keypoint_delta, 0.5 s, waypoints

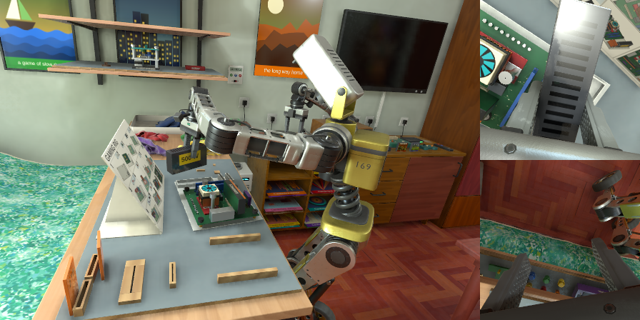R 293 350 1338, 0 100 0, 69 0 -73, 69. L -158 361 961, -13 99 -10, -67 -1 75, 40. Base. Camera 558, 3 36 93, 100 -8 0

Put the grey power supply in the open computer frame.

R501500500 L524550592520499479457499532 B500500500
